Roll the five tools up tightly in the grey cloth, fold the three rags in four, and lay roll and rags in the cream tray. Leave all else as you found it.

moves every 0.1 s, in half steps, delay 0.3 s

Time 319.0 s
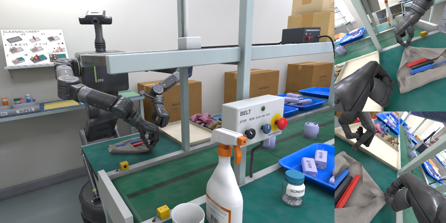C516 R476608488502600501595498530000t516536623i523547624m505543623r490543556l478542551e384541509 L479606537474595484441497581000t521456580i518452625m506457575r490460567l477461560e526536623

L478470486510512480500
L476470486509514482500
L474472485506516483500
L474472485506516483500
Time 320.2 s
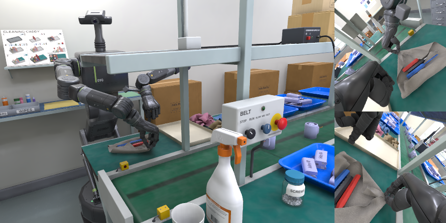C516 R476608488502600501595498530000t516536623i523547624m505543623r490543556l478542551e384541509 L472595532500600500456500590000t521456580i518452625m506457575r490460567l477461560e520525603

Lt500500502i499497501
Lt499501515i499487503m500499511
Lt497517536i501466504m499489531l501500500
Lt495545541i502453501m499461547
Lt495554526i506456497m501441537
Li506472496m502449518
Lt499517499i505486497m502476504
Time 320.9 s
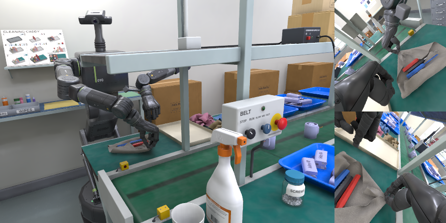C516 R476608488502600501595498530000t516536623i523547624m505543623r490543556l478542551e384541509 L472595532500600500456500590021t518471616i518424629m505446607r490460567l478461560e520525603

Lt500505499i502493498m500490500
Lt500502500
L498498499500502500500t500496501i500503500m500502499
L496498500500508500500t500491501i500509501m500510499
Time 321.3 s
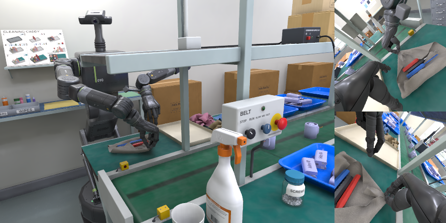C516 R476608488502600501595498530000t516536623i523547624m505543623r490543556l478542551e384541509 L472595532500600500456500590096t515511623i524396625m507397626r490460567l478462560e520525603

L494498499500514500500t500486501i500513501m500511500
L489498499500522500500t500487500i500512500m500512500
L486500497498530499500t500489500i500510500m500512500
L484502496498534499500t500489500i500510500m500512500
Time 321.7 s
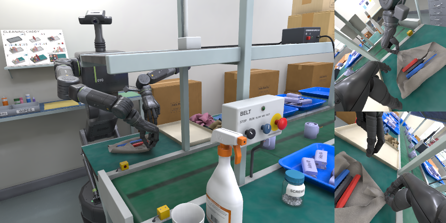C516 R476608488502600501595498530000t516536623i523547624m505543623r490543556l478542551e384541509 L472595532500600500461500592083t515502625i524405626m506403625r490460567l478462560e521525604

L483502498500534500500t500486500i500511500m500512500
L486500497500532500500i500511500m500511500
L486500497497532501500t500497500i500500499m500502500r500500499l501499499e504488509
L485500499497534501500t500493499i500502499m500504499r500500497l501499498e502488505
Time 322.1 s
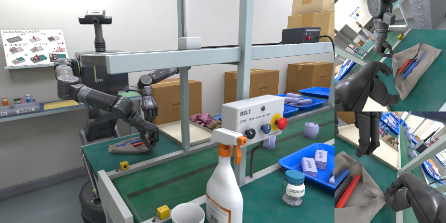C516 R476608488502600501595498530000t516536623i523547624m505543623r490543556l478542551e384541509 L469596531501600500482500598054t515488625i524418626m506418625r490460567l478462560e521525606

L485500499500534500500t500499500i500502500m500502500r500499500l501500500
L486500497500534500500t500498500i500504500m500503500r500499500
L484500496500534500500t500502500i500501500r500500501l500500501
L484502496499534502500t500501500i500501500
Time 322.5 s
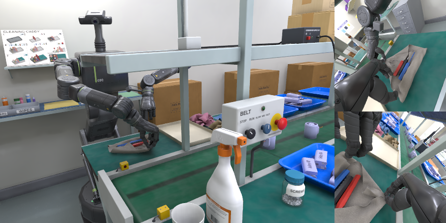C516 R476608488502600501595498530000t516536623i523547624m505543623r490543556l478542551e384542509 L466596530500600499505501600041t515480624i524423625m506424625r490460565l479461558e522523607

L486502497500532500500
L486504497500532500500
L486502497498534499500e493476487
L486504497497534501500e489472483
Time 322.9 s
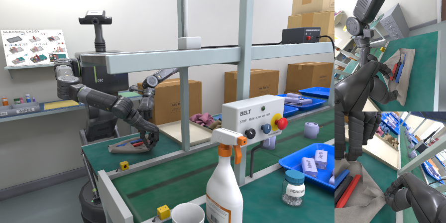C516 R476608488502600501595498530000t516536623i523547624m505543623r490543556l478542551e384541509 L464597530500600499528501596041t515481624i524425625m506425625r490460566l479461559e522520607

L487504495500534500500e485472477
L485506495500534500500e484478474
L485508495500532500500
L486508493500532500500
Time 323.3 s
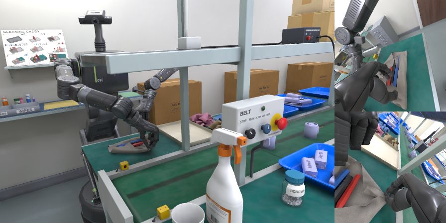C516 R476608488502600501595498530000t516536623i523547624m505543623r490543556l478542551e384541509 L461598529499600498549502587041t515481624i524425625m506425625r490460566l479461559e520515603

L486508493500534500500
L485510495500534500500
L485512495500534500500
L487512495498534499500
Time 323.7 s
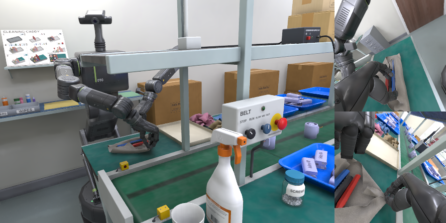C516 R476608488502600501595498530000t516536623i523547624m505543623r490543556l478542551e384541509 L459600527499600499568502574041t515481624i524425625m506425625r490460566l479461559e518516599

L487510495497536501500
L486510493499536502500
L486510493500532500500
L489508495500526500500e486520479
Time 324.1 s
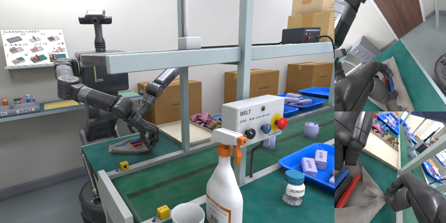C516 R476608488502600501595498530000t516536623i523547624m505543623r490543556l478542551e384541509 L456603526498600498583502556041t515481624i524425625m506425625r490460566l479461559e517525598

L492504498500520500500e489512483
L496502500
hold
hold
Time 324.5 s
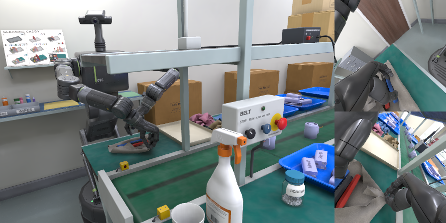C516 R476608488502600501595498530000t516536623i523547624m505543623r490543556l478542551e384541509 L454605524498600499592503539041t515481624i524425625m506425625r490460566l479461559e515530594

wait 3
L500498500
hold
hold
L499500502
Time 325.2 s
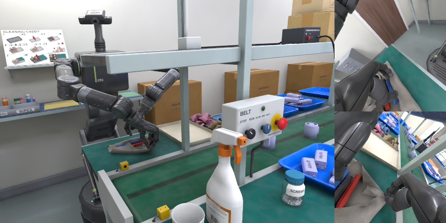C516 R476608488502600501595498530000t516536623i523547624m505543623r490543556l478542551e384541509 L454605524498600499593503538041t515481624i524425625m506425625r490460566l479461559e515531594

L499502502
L501504503499500497500
L501506503
L499510502
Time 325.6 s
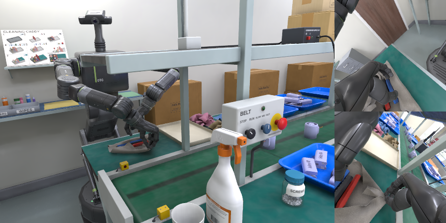C516 R476608488502600501595498530000t516536623i523547624m505543623r490543556l478542551e384541509 L454605524498600499593503538041t515481624i524425625m506425625r490460566l479461559e515531594

L499512502
L502512501501500498500
L502512501
L501512503
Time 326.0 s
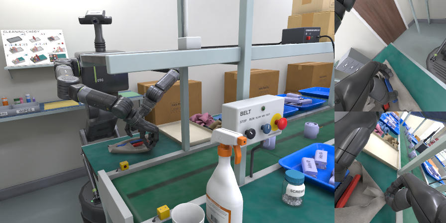C516 R476608488502600501595498530000t516536623i523547624m505543623r490543556l478542551e384541509 L455607524499600499593502538041t515481624i524425625m506425625r490460566l479461559e514532594

L499510502
L499506502
L499504502
hold
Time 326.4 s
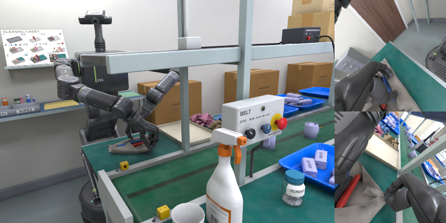C516 R476608488502600501595498530000t516536623i523547624m505543623r490543556l478542551e384541509 L455610524499600499593501538041t515481624i524425625m506425625r490460566l479461559e514533594

hold
Lt500497500i500503500m500503500
Lt500496500i500505500m500505500
hold
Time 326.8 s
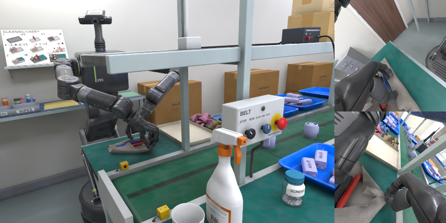C516 R475608488502600501595498530000t516536623i523547624m505543623r490543556l478542551e384541509 L455610524500600499593501538041t515481624i524425625m506425625r490460566l479461559e514533593

Lt500496500i500505500m500505500
Lt500496500i500505500m500505500
Lt500496500i500505500m500505500
Lt500496500i500505500m500505500
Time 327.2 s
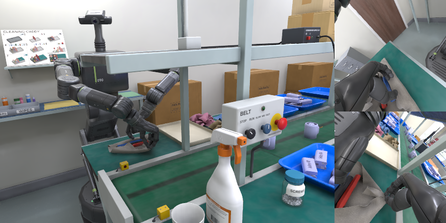C516 R476608488502600501595498530000t516536623i523547624m505543623r490543556l478542551e384541509 L455610524500600499593501538033t515479624i524430625m506430625r490460566l479461559e514533593

Lt500496500i500505500m500505500
Lt500496500i500505500m500505500
Lt500495500i500505500m500505500
Lt500495500i500505500m500505500
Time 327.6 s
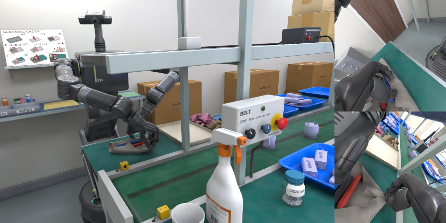C516 R476608488502600501595498530000t516536623i523547624m505543623r490543556l478542551e384541509 L455610524500600499593501538024t515475624i524436625m506437625r490460566l479461559e514533593

Lt500495500i500505500m500505500
Lt499495500i500505500m500505500
Lt499495500i500505500m500505500
L501504503501500498500t500495500i500505500m500505500
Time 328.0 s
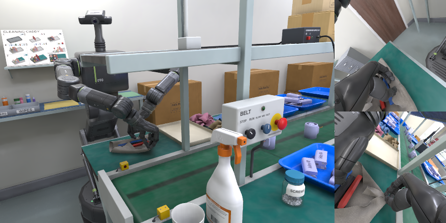C516 R475608488502600501595498530000t516536623i523547624m505543623r490543556l478542551e384541509 L455610524499600499593501538012t516470624i524442626m506443625r490460566l479461559e514534594

Lt500495500i500506500m500505500
Lt500495500i500505499m500505500
Lt500494500i500505499m500505500
Lt500494500
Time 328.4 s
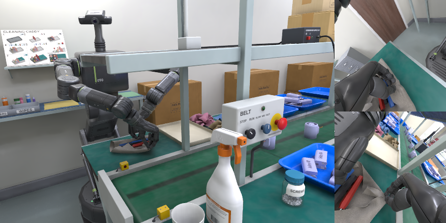C516 R475608488502600501595498530000t516536623i523547624m505543623r490543556l478542551e384541509 L455610524500600499593501538001t515465625i524449626m506448626r490460566l479461559e514533593

Lt500493500
Lt499492499
Lt499492499
Lt500490496i498504498m500503498r500500499
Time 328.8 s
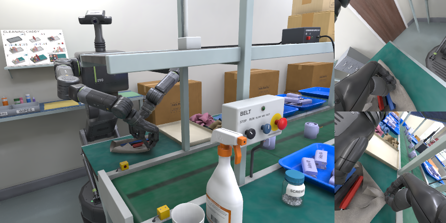C516 R475608488502600501595498530000t516536623i523547624m505543623r490543556l478542551e384541509 L455610524500600499593500538000t516461626i524452625m506453625r490460566l479461559e514533593

Lt501484494i497508497m499506497r500500497l500500497
Lt501478491i496510496m499508495l501500497
Li497509496r500500497
Lr500500497l501499498
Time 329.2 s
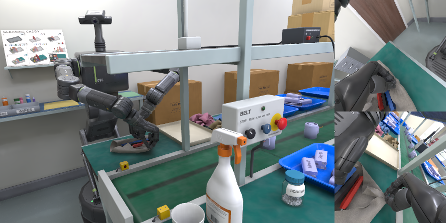C516 R476608488502600501595498530000t516536623i523547624m505543623r490543556l478542551e384541509 L455610524500600499593500538000t515459625i524452625m506453625r490460565l478461559e514533593

Lt501479492m498508496l501499498
Lr500500497l500500498
Lr500500497l500500498
Ll500500498
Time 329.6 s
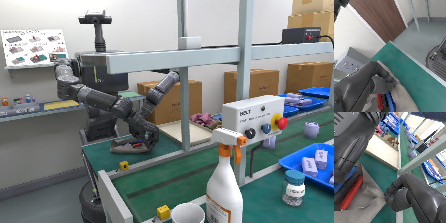C516 R476608488502600501595498530000t516536623i523547624m505543623r490543556l478542551e384541509 L455610524500600499593500538000t516458625i524453624m507454625r490460561l479460555e514533593

Lr500499497l500499498
Ll500499498
hold
L499498502r500499499l500499499
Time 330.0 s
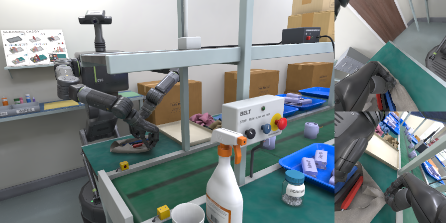C516 R475608488502600501595498530000t516536623i523547624m505543623r490543556l478542551e384541509 L455610524500600499593500538000t514456625i524454624m505456624r490460558l479460553e514533593

L499496502
Lr500498499
L499496502
L499496502
